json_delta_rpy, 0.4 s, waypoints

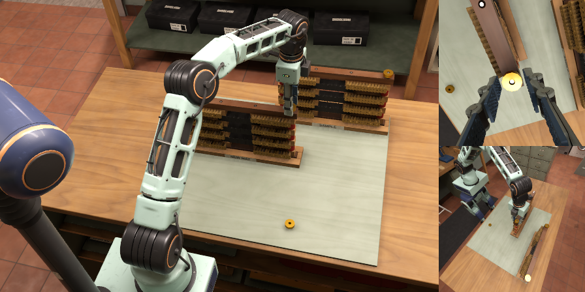R 617 -192 1086, -1 0 -100, 100 -10 -1, 38. Base. Camera -403 -382 2131, 60 26 -76, 27 -96 -11

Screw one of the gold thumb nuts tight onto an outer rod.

{"arm": {"position": {"x": 0.0, "y": -0.2, "z": 0.0}, "rotation": {"roll": 0.3, "pitch": -0.2, "yaw": 47.0}}, "base": {"forward": -0.1, "left": 0.1, "turn_left": 0.0}}
